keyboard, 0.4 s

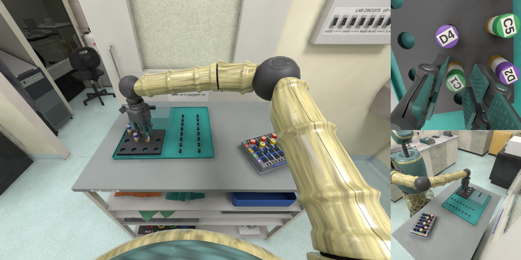R -240 480 524, 0 100 1, 43 0 90, 30. Head 11 42. Camera 554, 0 66 75, 100 0 0

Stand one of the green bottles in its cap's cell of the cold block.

> r1 x13
